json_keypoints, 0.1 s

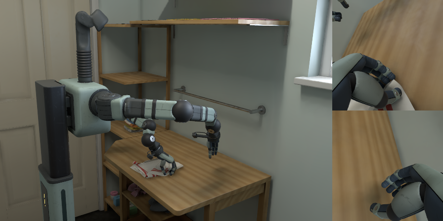R 571 -290 115, -2 -2 -100, 74 67 -3, 32, tips 13 17 104, 18 62 105, 3 62 105, -11 62 102. L 397 -171 12, 0 0 -100, -88 47 0, 17, tips 13 -26 103, 18 -54 105, 3 -58 105, -10 -55 102. Base. Camera -467 -1392 726, 55 80 -25, 82 -57 1
{"right": {"points": [573.1, -287.3, 235.1, 551.9, -307.3, 115.8, 590.3, -272.5, 114.4], "thumb": [12.9, 17.3, 104.5], "index": [17.6, 61.5, 105.2], "middle": [3.1, 61.8, 105.0], "ring": [-10.6, 62.3, 102.3]}, "left": {"points": [396.6, -171.0, 131.6, 380.3, -161.8, 11.6, 413.3, -179.5, 11.6], "thumb": [12.8, -26.0, 103.1], "index": [17.7, -54.3, 104.6], "middle": [3.5, -57.8, 104.6], "ring": [-10.4, -55.2, 102.1]}, "base": [0.0, 0.0, 0.000]}

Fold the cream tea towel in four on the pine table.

{"right": {"points": [573.5, -287.5, 234.8, 552.4, -307.4, 115.5, 590.6, -272.8, 114.2], "thumb": [12.7, 17.2, 104.5], "index": [17.6, 62.1, 105.2], "ring": [-10.6, 62.7, 102.3]}, "left": {"points": [396.5, -170.7, 130.6, 385.1, -164.0, 10.5, 408.8, -176.6, 10.6], "thumb": [13.8, -37.0, 100.1], "index": [17.8, -48.3, 102.6], "middle": [3.5, -54.8, 103.6], "ring": [-10.4, -52.2, 102.0]}, "base": [0.1, 0.1, 0.000]}
